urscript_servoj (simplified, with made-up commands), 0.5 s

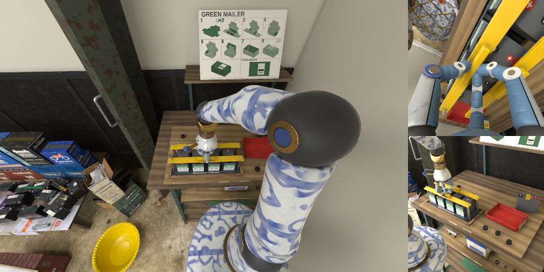R joints 7 10 29 120 -5 52 25, 400 124 990, -1 0 -100, 100 0 -1, 7, tips 0 -17 145, 6 6 142, -6 6 142. Torso joints 526. Base. Camera 19 148 1549, 67 -2 -74, -4 -100 0
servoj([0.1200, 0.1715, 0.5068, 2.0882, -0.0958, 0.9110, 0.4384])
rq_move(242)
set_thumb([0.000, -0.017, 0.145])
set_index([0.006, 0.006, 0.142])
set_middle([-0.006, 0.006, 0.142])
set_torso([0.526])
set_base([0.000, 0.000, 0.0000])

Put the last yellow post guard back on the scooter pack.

servoj([0.1197, 0.1725, 0.5066, 2.0882, -0.0962, 0.9103, 0.4390])
rq_move(203)
set_thumb([0.000, -0.025, 0.146])
set_index([0.020, 0.012, 0.146])
set_middle([-0.021, 0.012, 0.146])
set_base([0.000, 0.000, 0.0001])
